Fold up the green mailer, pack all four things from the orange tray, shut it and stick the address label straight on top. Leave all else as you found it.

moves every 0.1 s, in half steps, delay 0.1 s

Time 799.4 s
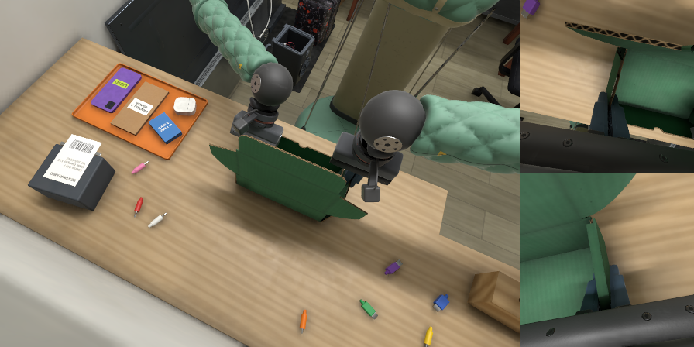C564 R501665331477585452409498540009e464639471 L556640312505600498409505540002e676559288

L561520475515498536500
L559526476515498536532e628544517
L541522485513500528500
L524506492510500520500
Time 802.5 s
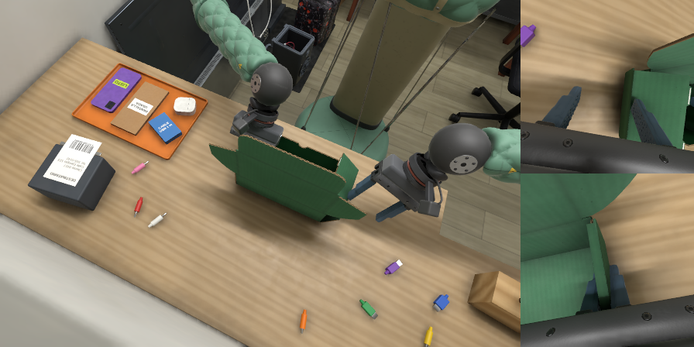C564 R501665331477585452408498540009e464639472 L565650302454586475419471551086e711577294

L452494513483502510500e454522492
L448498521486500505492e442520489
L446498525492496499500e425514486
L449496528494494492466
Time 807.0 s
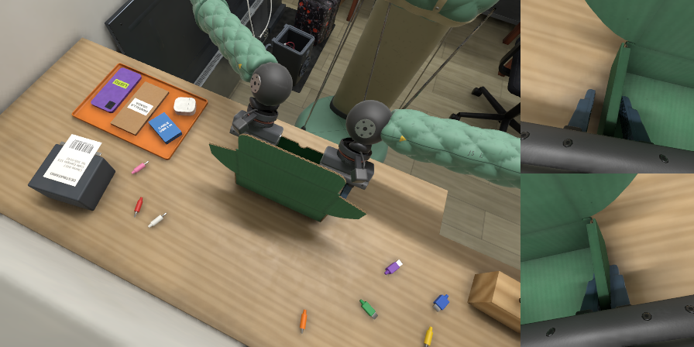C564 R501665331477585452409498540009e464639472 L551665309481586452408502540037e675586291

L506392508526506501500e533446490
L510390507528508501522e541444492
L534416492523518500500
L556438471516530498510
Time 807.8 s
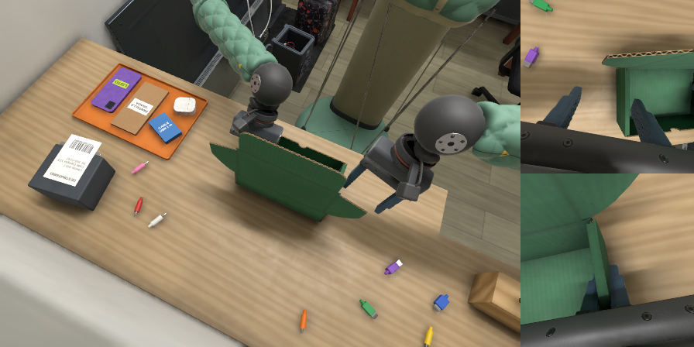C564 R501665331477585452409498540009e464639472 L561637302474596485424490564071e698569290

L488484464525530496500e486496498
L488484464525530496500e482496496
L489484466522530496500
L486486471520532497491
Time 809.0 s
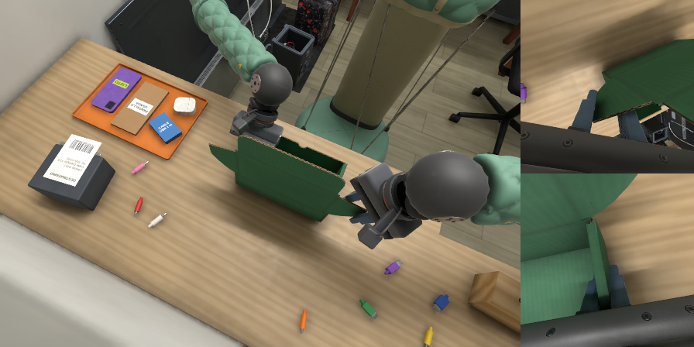C564 R501665331477585452408498540009e464639472 L552633295478597514443476579029e690568289

L502496516498462497497e492494499
L500496517498460497495e492498499
L499496518496460498500e489496498
L499496518495460496497
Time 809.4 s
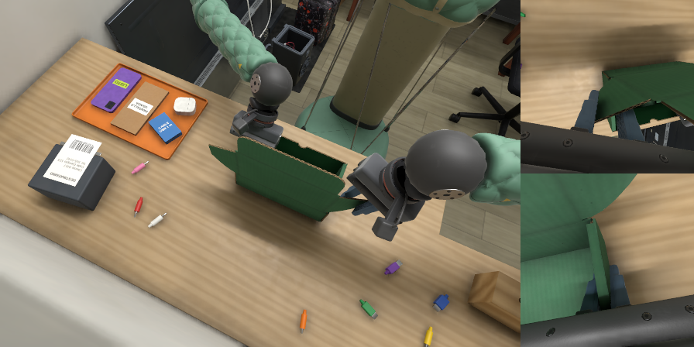C564 R501665331477585452408498540009e464639472 L552633298478597505423479561025e690565289

L497496520495460496500
L494496519495462496500
L491496522491476502500
L489496526486492505500
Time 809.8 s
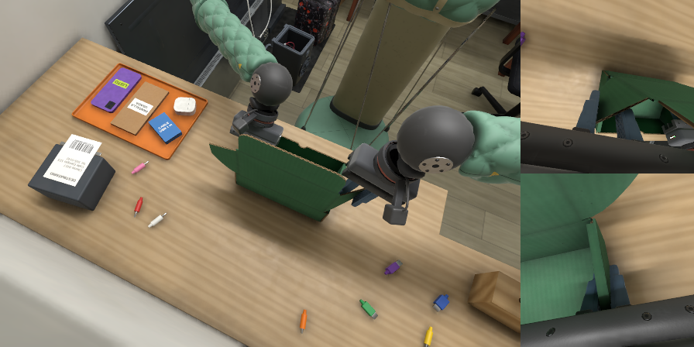C564 R501665331477585452408498540009e464639472 L551633302479598495410483541023e687564288

L492496519489500506500
L497496510495502504503
hold
hold
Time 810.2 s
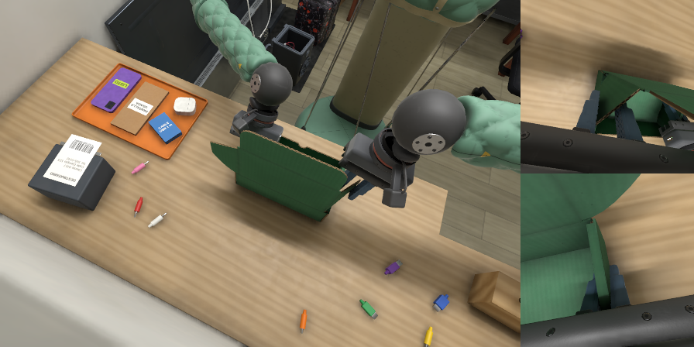C564 R501665331477585452408498540009e464639472 L550632304477597490411483542026e686564288

hold
hold
L495496514492502503500
L490496523485502506507
L480500527482502509500e476502498
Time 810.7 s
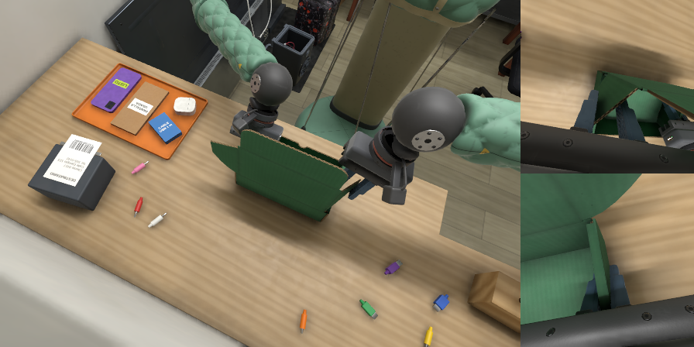C564 R501665331477585452408498540009e464639472 L549632305475596487411483543033e686564288

L476504521480500507504
L472508519480500507500
L469508518478498507512
L462508516473498508500
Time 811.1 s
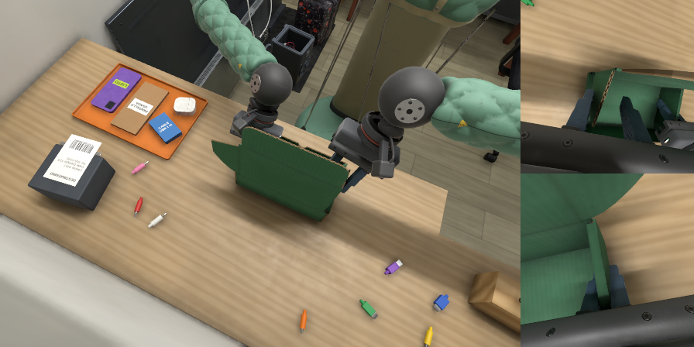C564 R501665331477585452408498540009e464639472 L543634309470591472412486546050e679565288

L453506510468496507500
L451504501470494503500e420504503
L457504489477494500500e432498503
L464502479485494496500e445496503
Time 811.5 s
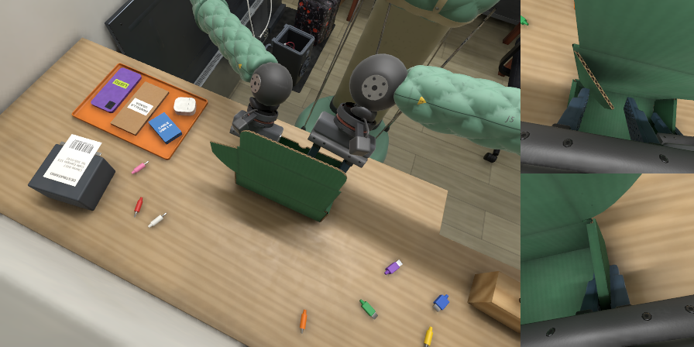C564 R501665331477585453409498541009e464639472 L535635310470584455411492545050e668566288

L473504470491494494500
L480504470494494495500
L489504476496496495500
L510498503500500500500
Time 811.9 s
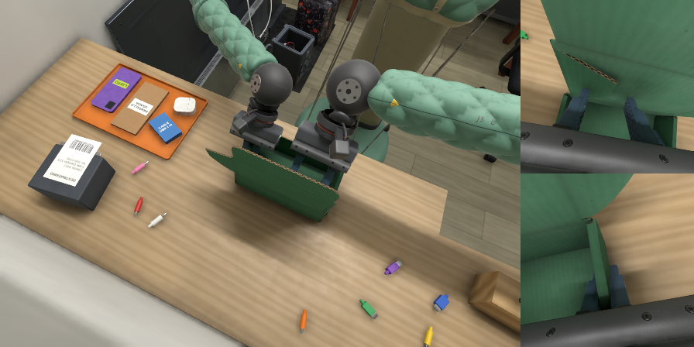C564 R501665331477585453409498541009e464639472 L530636304475582448409498541050e659565289

L532490533505504504500e522504499
L551488542509506506500e545502497
L559494533511504502497
L569516533
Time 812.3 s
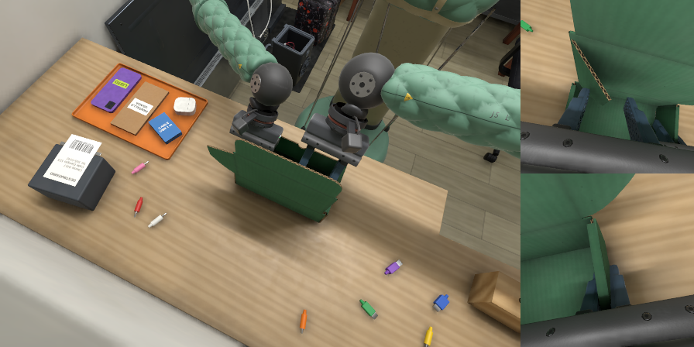C564 R501665331477585453409498541009e464639472 L538635310473584453410495543050e667564288

L574538539499498496494
L579552543495496494500e527528502
L573554538494494495496e520526503
L542572513496496495500e512540503
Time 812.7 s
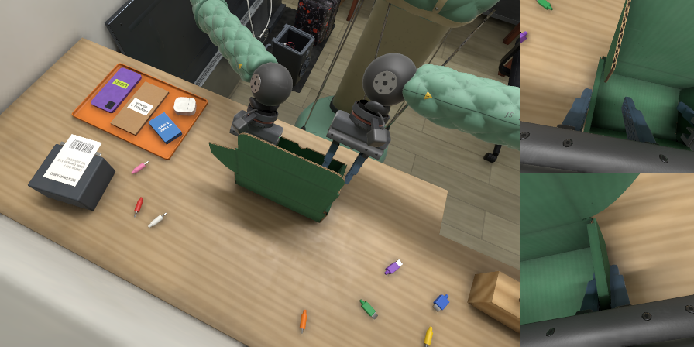C564 R501665331477585453409498541009e464639472 L553644318476584451409498541040e674569288

L513588490499498498474e498552507
L495568484
L498534494500500500500
L500508500
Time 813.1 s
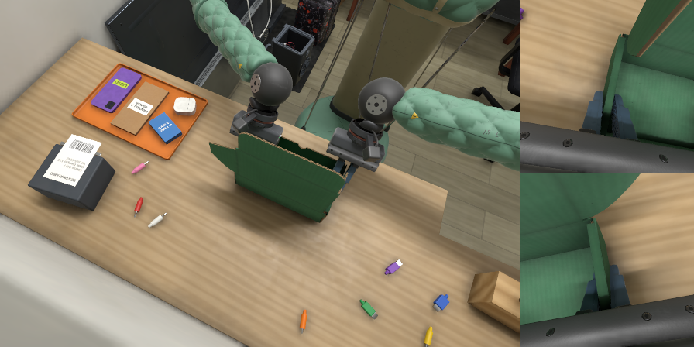C564 R501665331477585453409498541009e464639472 L554658316478584451409499541014e674577289

hold
hold
L503496500500500500486
hold
hold
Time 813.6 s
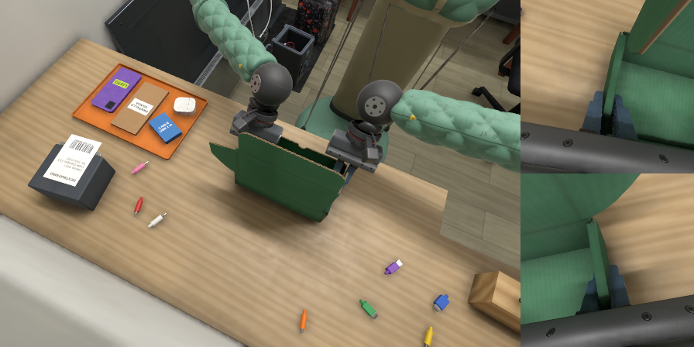C564 R501665331477585453409498541009e464639472 L554658316478584451409500541014e674577289

L501498502
hold
L501500502
L501504502
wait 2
R502500499496500505527
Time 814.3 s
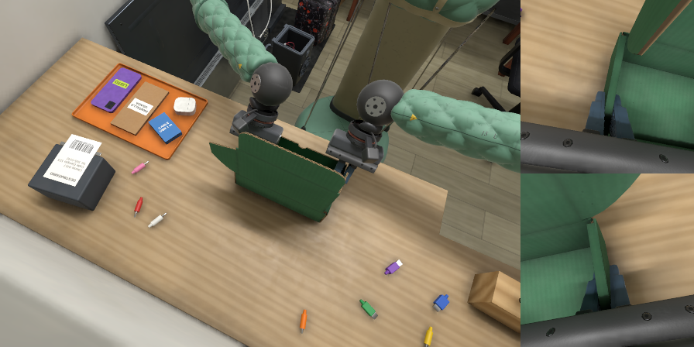C564 R501665331477585453409498541009e464639472 L554658316478584451409500541009e674577289

R502492499497500502529
R502456503504498495500
R502418509512498486510
R501394512516498481500e477458460
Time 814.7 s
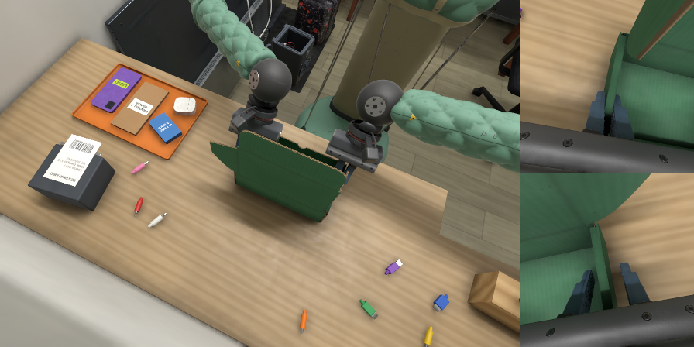C564 R501660332480587455408500540040e464638471 L554658316478584451409500541009e674577289

R498394514517496480521
R473416520516484485500
R446438525513470490510
R438458517511464492500
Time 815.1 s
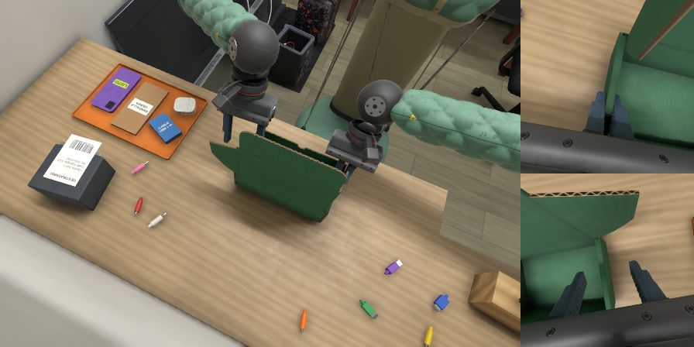C564 R497642335493593464406506534070e458629466 L554658316478584451409500541009e674577289

R448466501513466490500
R465476483516468488500
R477482472518468487503
R483482468518468487500
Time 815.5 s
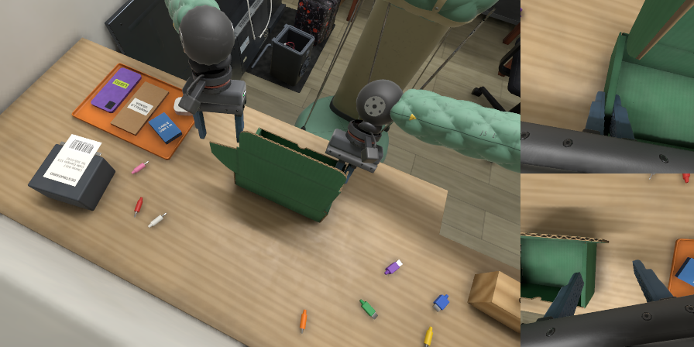C564 R486636333510596476401513508074e453620464 L554658316478584451409500541009e674577289

R483482468518468487500
R483482468518468487500
R489484468515468486492
R513488470507466492500
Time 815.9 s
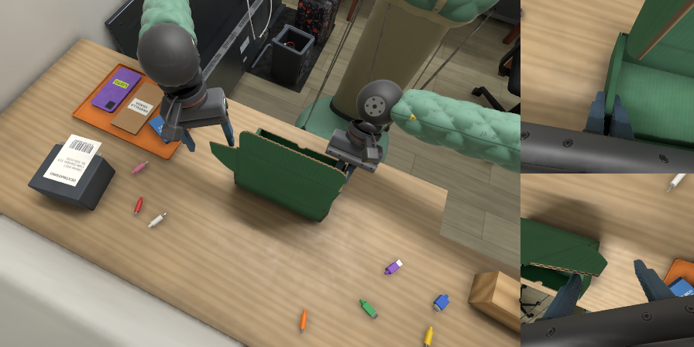C564 R483633326524597491403523487074e454616452 L554658316478584450409500541009e674577289

R536492475499468498466
R538496484497480502500
R524496495497498502486
R512498503498518501500
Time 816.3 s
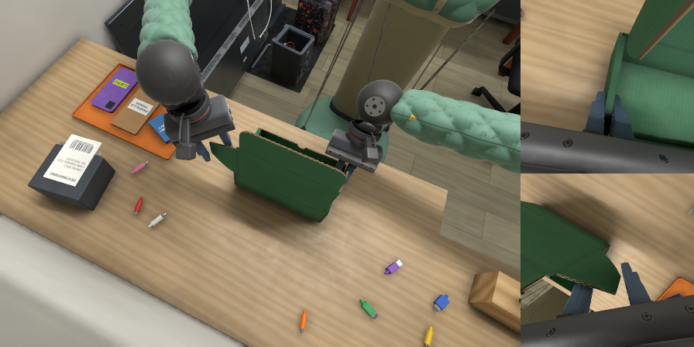C564 R488633323525597494406523474031e456616446 L554658316478584451409500541009e674577289

R507496510501532502500
R508496511501538502500
R511496512500538503496
R511498512500538503500
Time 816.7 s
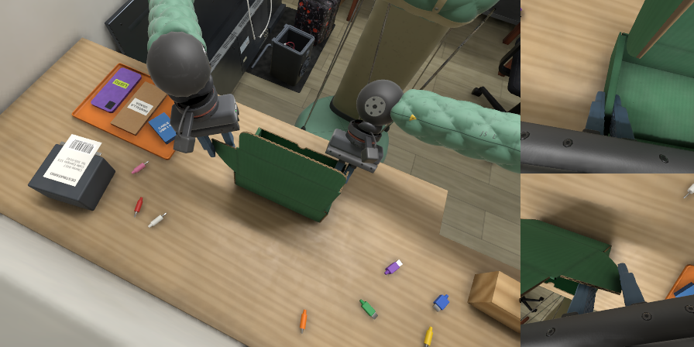C564 R490633325522597488402522497028e456618449 L554658316478584451409500541009e674577289

R513496510500540503497
R514496509499540506500
R517498510499540506495
R519498508499540506500
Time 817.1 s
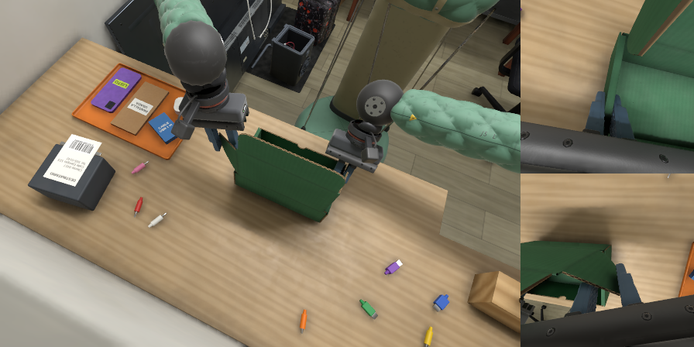C564 R492633326516597483404519521024e456620451 L554658316478584451409500541009e674577289

R520498507498538507505
R536496511486524508500
R551498512474506512516
R561504502466498518500
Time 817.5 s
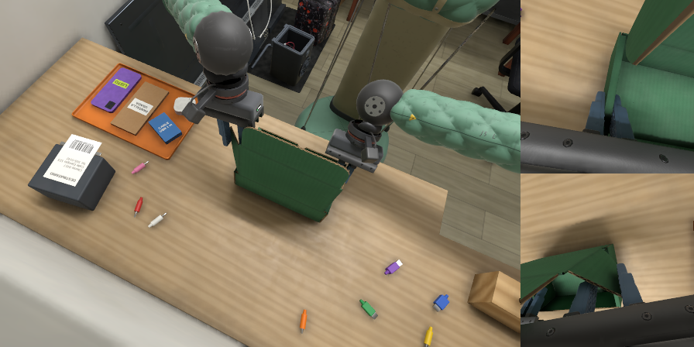C564 R497633328507596474409517539038e457623454 L554658316478584451409500541009e674577289

R563510488466500521511
R558512474467502522500
R549506469470502520500
R532502476482502513500
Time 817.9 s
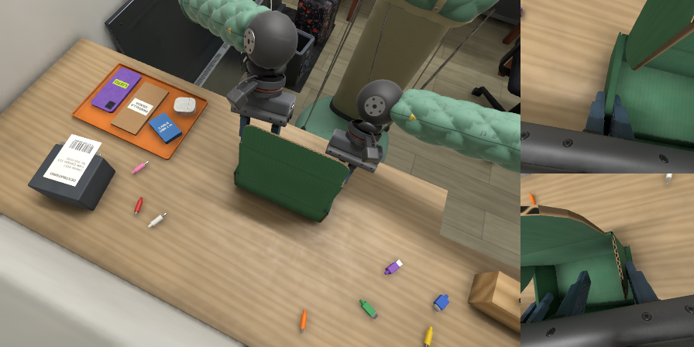C564 R508634325492588453407511536050e459628457 L554658316478584450408500540009e674577289

R514498489494500505500e504504489
R504498499
hold
hold
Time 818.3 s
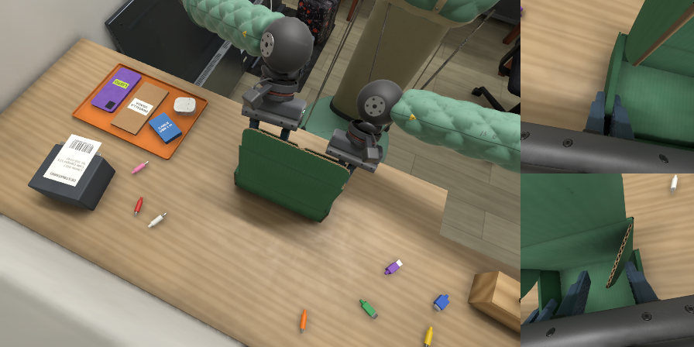C564 R511635323489585448407510536050e461630456 L554658316478584450408500540009e674577289

hold
hold
R507498482495504506500
R511500467492506513500
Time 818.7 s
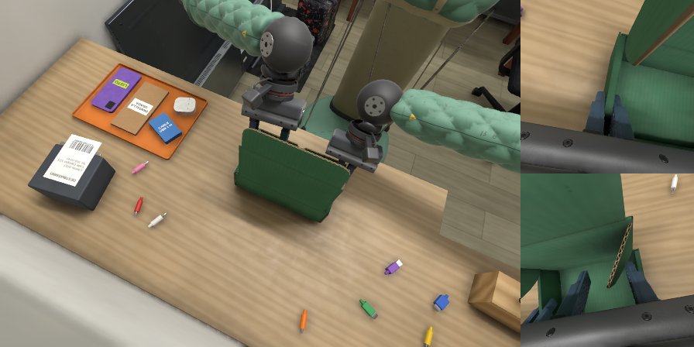C564 R511635322487584447407509537050e461630455 L554658316478584450408500540009e674577289

R509504458495506514500
R502504459500506510500
R494504462502506509500
R492502473502504506500
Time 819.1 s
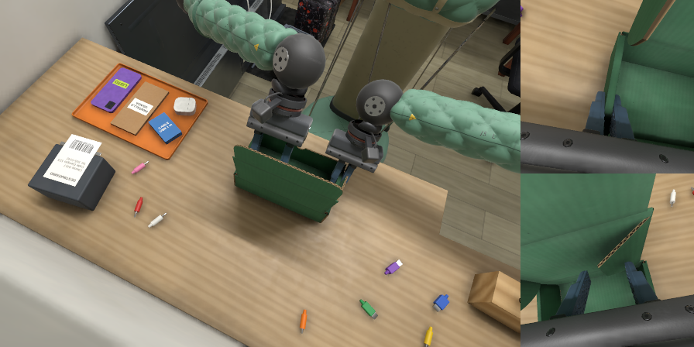C564 R511636314478582447409502541050e464631447 L554658316478584450408500540009e674577289

R500498507501500502500
R509492546499496496500
R502490566501494492500
R486490568504494489500e474488559
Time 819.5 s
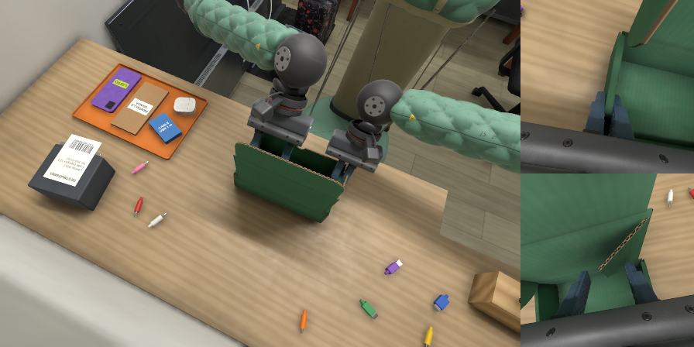C564 R511635320480583447408503540050e463631452 L554658316478584450408500540009e674577289

R480484580510494493500e467474562
R481474589515490496500
R487460577517482502500
R492450553518474504503
